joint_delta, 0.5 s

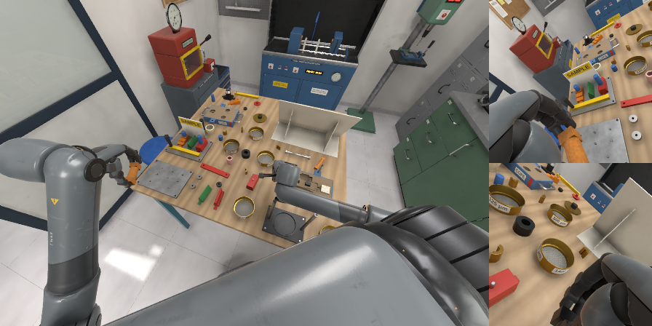R joints -8 51 -36 116 -3 -67 83, 453 -299 969, 1 1 -100, 88 -48 0, 12, tips 17 32 123, 25 60 125, 6 61 124, -13 42 57. L joints 10 24 -8 134 24 -99 14, 501 211 1209, 1 0 -100, -97 25 -1, 68, tips 17 -2 124, 27 -87 125, 6 -86 125, -14 -43 56. Torso joints 883. Base. Head -20 54. Camera 120 -25 1628, 56 -20 -80, -34 -94 0

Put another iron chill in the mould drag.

R416549599462538549552488t501510497i499493498m500496498r500499500 L500500500500500500499485t500489500i502504501m498506499r500500500 B500500500 E500500
